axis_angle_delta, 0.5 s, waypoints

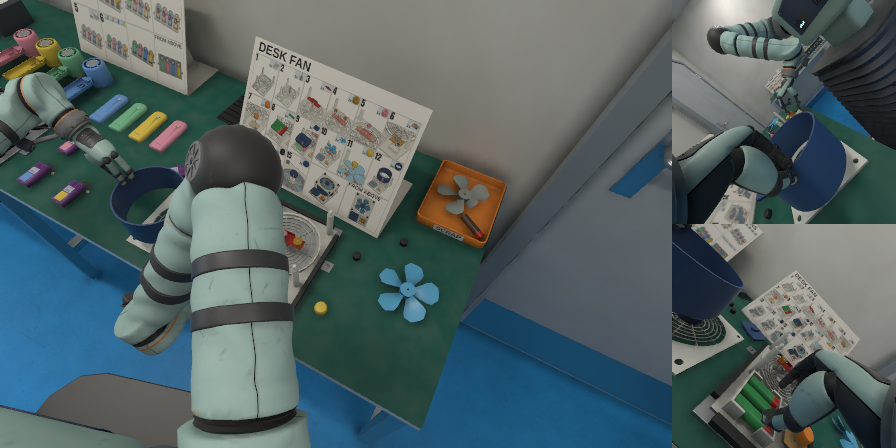R 395 -39 71, 29 -7 -96, 91 -29 29, 19, tips 12 17 105, 12 62 106, 6 36 62. L 541 227 112, -8 -27 -96, 27 92 -29, 0, tips 12 -33 104, 18 -41 105, 4 -43 105. Base. Camera 127 -276 738, 54 7 -84, 19 -98 4

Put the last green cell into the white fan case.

right position: 0.0 0.0 0.2; rotation: -0.88 0.43 -0.20 0.1; gripper: 1.5; thumb: 0.1 0.2 0.0; index: 0.0 -0.3 0.0; middle: 0.0 0.0 0.0
left position: 0.0 0.0 0.0; rotation: -0.58 -0.49 -0.65 0.3; thumb: 0.5 -3.7 -2.4; index: -0.4 3.4 -2.7; middle: 0.1 1.8 -1.3
base: 0.0 0.0 0.0
